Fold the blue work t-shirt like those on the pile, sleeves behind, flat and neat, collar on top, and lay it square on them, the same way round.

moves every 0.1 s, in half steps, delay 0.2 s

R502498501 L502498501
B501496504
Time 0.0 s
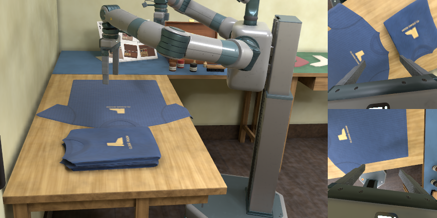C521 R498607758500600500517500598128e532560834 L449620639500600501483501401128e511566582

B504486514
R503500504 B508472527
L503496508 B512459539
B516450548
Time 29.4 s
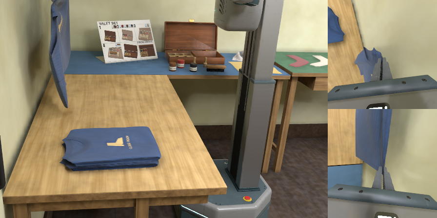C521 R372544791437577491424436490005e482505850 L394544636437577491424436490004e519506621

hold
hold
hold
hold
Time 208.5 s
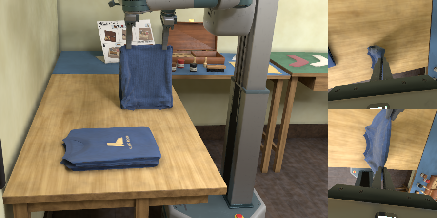C521 R505600715496597524487476596007e454524763 L462600708498599514486486598006e476534617

R496440437490500498500 L496440437
R493440435486500498500 L493440435494500499500
R488440435479500497500 L488442435487500499495
R484446440475500497500 L484446440481500498500
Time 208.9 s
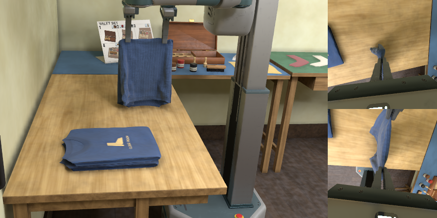C521 R504591705498598519486481597007e454518758 L461591698498599514486486598006e479527607

R482454450475500497500 L482454450479500497500
R481464460477502498500 L481464460481500498500
R485474471483500499500 L485472471486500498500
R491484481489500499500 L491482481
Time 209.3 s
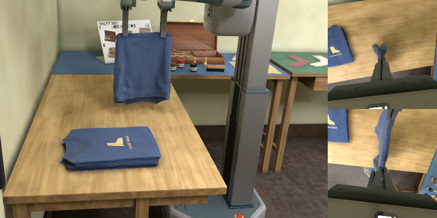C521 R501582695499600507486493599007e455513759 L458582688499600505486495599004e481519604

hold
hold
hold
hold
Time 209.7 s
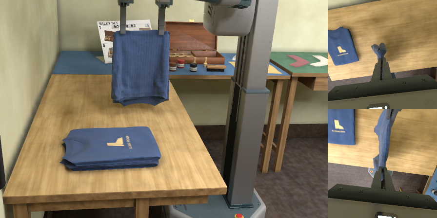C521 R499580691500600501486499599007e455513762 L457580685500600500486500599004e481516604

hold
hold
hold
L503500504
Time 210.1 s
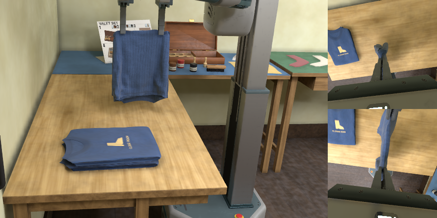C521 R499580691500600501486499599007e455513762 L457580685500600500486500599004e481516604

hold
hold
hold
hold
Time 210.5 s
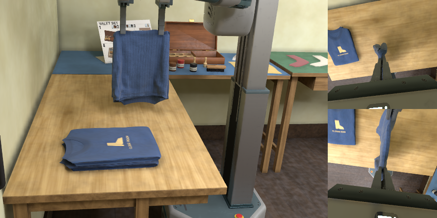C521 R499580691500600501486499599007e455513762 L457580685500600500486500599004e481516604

hold
hold
hold
hold
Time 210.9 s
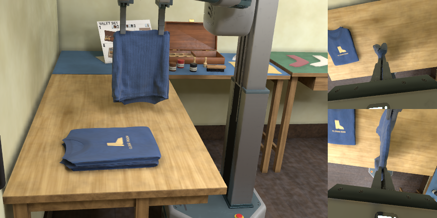C521 R499580691500600501486499599007e455513762 L457580685500600500486500599004e481516604

hold
hold
hold
hold
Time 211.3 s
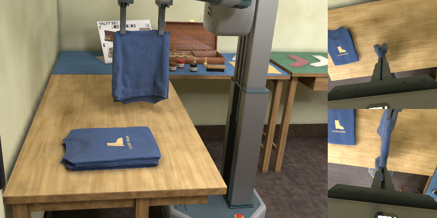C521 R499580691500600501486499599007e455513762 L457580685500600500486500599004e481516604

hold
hold
hold
hold
hold
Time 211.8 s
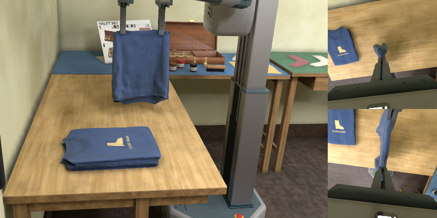C521 R499580691500600501486499599007e455513762 L457580685500600500486500599004e481516604

hold
hold
R498494504498496499500 L498494499499496502500
R492492507498492499500 L494490495499492502500
R483488512500486500500 L486486487500486500500
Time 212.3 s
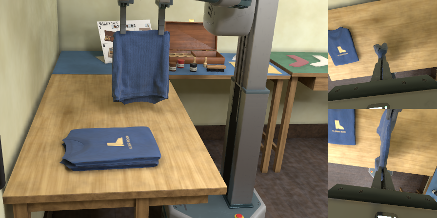C521 R499580691500600501486499599007e455513762 L457580685500600500486500599004e481516604

R475484515500480500500 L482484483500480500500
R465480519500474500500 L475480477500472500500
R457478522500468500500 L470478475500468500500
R449480525500464500500 L466478473499466502500
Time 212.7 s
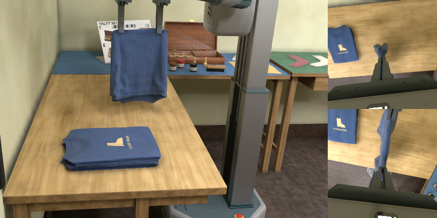C521 R496578693500600500478500597007e454513765 L454578683500600500478500598004e481515603

R444482525501464503500 L463480474499464502500
R443484524501464503500 L463484474501464503500
R440486525503464504500 L463486476503462504500
R436488523504464502500 L463488476503462504500
